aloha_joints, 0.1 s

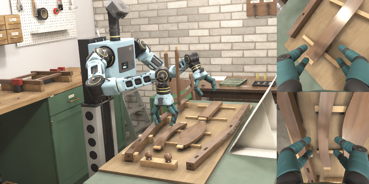R joints 44 58 -38 94 67 -101 22, 488 -365 96, 1 0 -100, 100 2 1, 54, tips 19 -35 131, 19 35 131, -19 35 131, -19 -35 131. L joints 29 34 -26 113 42 -86 73, 539 165 118, 48 -26 -84, -76 -60 -25, 72, tips 19 44 131, 19 -44 131, -19 -44 131, -19 44 131. Torso joints 711. Base. Camera 1103 -1833 599, -44 87 -22, 90 44 -7
[0.499, 0.602, -0.461, 1.971, 0.736, -1.495, 1.269, 0.64, 0.019, 0.044, 0.131, 0.019, -0.044, 0.131, -0.019, -0.044, 0.131, -0.019, 0.044, 0.131, 0.763, 1.005, -0.658, 1.638, 1.175, -1.765, 0.383, 0.49, 0.019, -0.035, 0.131, 0.019, 0.035, 0.131, -0.019, 0.035, 0.131, -0.019, -0.035, 0.131, 0.711, 0.000, 0.000, 0.000]

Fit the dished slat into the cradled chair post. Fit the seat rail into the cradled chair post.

[0.660, 0.554, -0.523, 1.791, 0.852, -1.611, 1.095, 0.64, 0.019, 0.044, 0.131, 0.019, -0.044, 0.131, -0.019, -0.044, 0.131, -0.019, 0.044, 0.131, 0.762, 1.005, -0.658, 1.637, 1.175, -1.764, 0.381, 0.49, 0.019, -0.036, 0.131, 0.019, 0.035, 0.131, -0.019, 0.036, 0.131, -0.019, -0.035, 0.131, 0.711, 0.000, 0.000, 0.000]
